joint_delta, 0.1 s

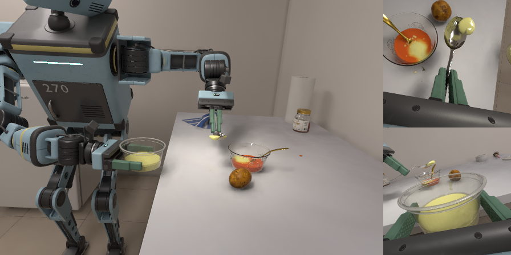R joints 76 -16 -69 61 -63 17 -84, 459 351 791, 11 99 0, 99 -11 0, 103. L joints 123 126 -92 130 83 -54 9, 338 555 845, 56 3 -83, 6 -100 0, 7. Torso joints 296. Camera 1107 474 1074, -96 1 -28, -1 100 5

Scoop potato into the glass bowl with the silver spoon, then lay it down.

R496498504496501504494495 L497522491488438497596493 T502
